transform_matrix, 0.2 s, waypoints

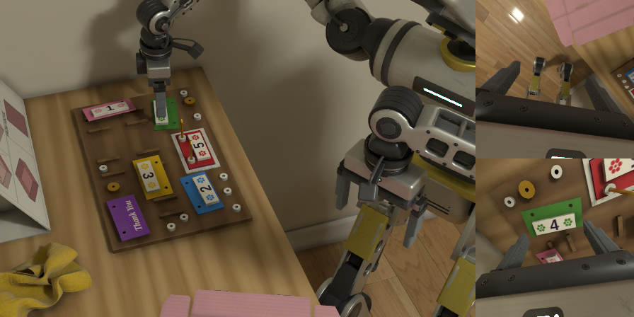R 218 -593 62, 1 -1 -100, 68 74 0, 92. L 401 49 268, 0 0 -100, 0 -100 0, 110. Base. Camera 1176 400 1159, -57 -46 -68, -63 77 1
right matrix: -0.736 0.676 0.008 0.218 0.676 0.736 -0.006 -0.593 -0.009 0.001 -1.000 0.062; gripper: 0.092
left matrix: 1.000 0.002 0.001 0.401 0.002 -1.000 0.000 0.049 0.001 0.000 -1.000 0.268; gripper: 0.110
base: 0.000 0.000 0.000

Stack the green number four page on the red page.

right matrix: -0.736 0.676 0.002 0.218 0.676 0.736 0.001 -0.593 -0.001 0.002 -1.000 0.061
